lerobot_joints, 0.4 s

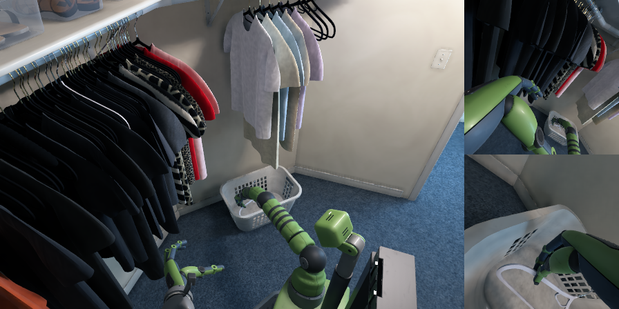R joints 36 73 -24 51 23 14 -43, 617 -767 217, -22 -16 -96, 92 -37 -15, 1, tips 13 32 147, 24 46 144, 6 49 145. L joints -65 -17 -28 74 5 76 40, 361 164 1191, -17 -83 -53, -98 19 2, 118, tips 15 27 141, 23 -110 144, 6 -110 144. Torso joints 64. Camera 77 513 1948, 32 -68 -66, -92 -38 -5
{"right_j1.pos": 36.4, "right_j2.pos": 72.7, "right_j3.pos": -24.2, "right_j4.pos": 50.7, "right_j5.pos": 23.4, "right_j6.pos": 14.3, "right_j7.pos": -42.8, "right_grip.pos": 1, "right_thumb_x.pos": 13.4, "right_thumb_y.pos": 32.2, "right_thumb_z.pos": 146.5, "right_index_x.pos": 23.7, "right_index_y.pos": 46.5, "right_index_z.pos": 143.7, "right_middle_x.pos": 6.1, "right_middle_y.pos": 49.3, "right_middle_z.pos": 144.6, "left_j1.pos": -65.0, "left_j2.pos": -17.4, "left_j3.pos": -28.0, "left_j4.pos": 73.6, "left_j5.pos": 4.5, "left_j6.pos": 75.7, "left_j7.pos": 40.3, "left_grip.pos": 100, "left_thumb_x.pos": 15.1, "left_thumb_y.pos": 27.5, "left_thumb_z.pos": 140.9, "left_index_x.pos": 23.2, "left_index_y.pos": -110.2, "left_index_z.pos": 143.8, "left_middle_x.pos": 6.1, "left_middle_y.pos": -110.3, "left_middle_z.pos": 143.7, "t1.pos": 64.1}

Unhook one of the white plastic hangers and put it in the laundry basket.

{"right_j1.pos": 37.6, "right_j2.pos": 79.6, "right_j3.pos": -27.4, "right_j4.pos": 42.6, "right_j5.pos": 23.2, "right_j6.pos": 16.9, "right_j7.pos": -39.1, "right_grip.pos": 0, "right_thumb_x.pos": 16.8, "right_thumb_y.pos": 54.2, "right_thumb_z.pos": 144.4, "right_index_x.pos": 21.0, "right_index_y.pos": 37.1, "right_index_z.pos": 139.4, "right_middle_x.pos": 5.6, "right_middle_y.pos": 40.1, "right_middle_z.pos": 139.5, "left_j1.pos": -65.1, "left_j2.pos": -17.4, "left_j3.pos": -28.0, "left_j4.pos": 73.6, "left_j5.pos": 4.6, "left_j6.pos": 75.7, "left_j7.pos": 40.3, "left_grip.pos": 100, "left_thumb_x.pos": 15.1, "left_thumb_y.pos": 27.5, "left_thumb_z.pos": 140.9, "left_index_x.pos": 23.2, "left_index_y.pos": -110.2, "left_index_z.pos": 143.8, "left_middle_x.pos": 6.1, "left_middle_y.pos": -110.3, "left_middle_z.pos": 143.7, "t1.pos": 64.1}
